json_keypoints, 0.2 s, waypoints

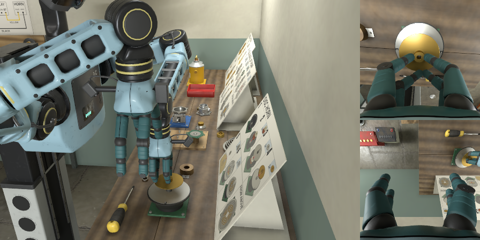R 359 -364 352, 0 0 -100, 0 100 0, 112, tips 19 -66 131, 19 66 131, -19 66 131, -19 -66 131. L 333 -78 101, 1 -1 -100, 5 -100 1, 16, tips 19 15 131, 19 -18 131, -19 0 128, -19 13 129. Base. Camera 504 -878 644, -13 90 -41, 99 13 -3
{"right": {"points": [359.5, -364.1, 471.6, 359.3, -429.7, 351.5, 359.4, -298.0, 351.8], "thumb": [18.6, -65.9, 131.1], "index": [18.6, 65.8, 131.2], "middle": [-18.6, 65.8, 131.2], "ring": [-18.6, -65.8, 131.2]}, "left": {"points": [331.8, -76.0, 220.8, 333.6, -95.7, 101.1, 331.9, -59.3, 100.6], "thumb": [18.6, 14.5, 130.9], "index": [18.6, -18.2, 131.0], "middle": [-18.6, -0.5, 127.7], "ring": [-18.6, 12.6, 128.6]}, "base": [0.0, 0.0, 0.000]}

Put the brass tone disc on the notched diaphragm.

{"right": {"thumb": [18.6, -65.8, 131.2], "index": [18.6, 65.7, 131.2], "middle": [-18.6, 65.7, 131.2], "ring": [-18.6, -65.7, 131.2]}, "left": {"points": [331.6, -75.0, 214.3, 333.1, -87.5, 94.5, 332.1, -65.8, 94.2], "thumb": [18.6, 7.1, 128.4], "index": [18.6, -6.7, 127.3], "middle": [-18.6, 2.9, 126.0], "ring": [-18.6, 8.8, 127.2]}, "base": [0.0, -0.1, 0.000]}
